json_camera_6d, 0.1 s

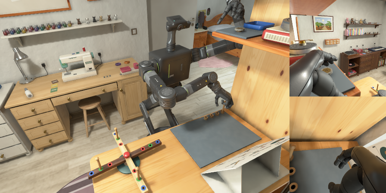R 507 58 1077, 7 84 54, 92 16 -36, 42, tips 15 18 124, 23 75 125, 6 76 125, -10 40 66, -21 39 59. L 431 -411 871, -54 84 -2, -21 -11 97, 96, tips 15 12 123, 21 -106 124, 4 -106 125, -13 -107 122, -28 -104 102. Base. Camera 848, -7 -83 -55
{"right": {"position": [0.507, 0.058, 1.077], "rotation": [0.383, -0.526, 0.759, 0.921, 0.157, -0.356], "gripper": 0.042, "thumb": [0.015, 0.018, 0.124], "index": [0.023, 0.075, 0.125], "middle": [0.006, 0.076, 0.125], "ring": [-0.010, 0.040, 0.066], "little": [-0.021, 0.039, 0.059]}, "left": {"position": [0.431, -0.411, 0.871], "rotation": [-0.815, -0.527, -0.241, -0.213, -0.113, 0.970], "gripper": 0.096, "thumb": [0.015, 0.012, 0.123], "index": [0.021, -0.106, 0.124], "middle": [0.004, -0.106, 0.125], "ring": [-0.013, -0.107, 0.122], "little": [-0.028, -0.104, 0.102]}, "base": [0.000, 0.000, 0.000]}

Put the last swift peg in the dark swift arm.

{"right": {"position": [0.549, 0.037, 1.131], "rotation": [0.264, -0.546, 0.795, 0.962, 0.092, -0.256], "gripper": 0.042, "thumb": [0.015, 0.018, 0.124], "index": [0.023, 0.075, 0.125], "middle": [0.006, 0.075, 0.125], "ring": [-0.010, 0.040, 0.066], "little": [-0.021, 0.039, 0.059]}, "left": {"position": [0.430, -0.411, 0.871], "rotation": [-0.815, -0.527, -0.240, -0.212, -0.113, 0.971], "gripper": 0.096, "thumb": [0.015, 0.012, 0.123], "index": [0.021, -0.106, 0.124], "middle": [0.004, -0.106, 0.125], "ring": [-0.013, -0.107, 0.122], "little": [-0.028, -0.104, 0.102]}, "base": [0.000, 0.000, 0.000]}
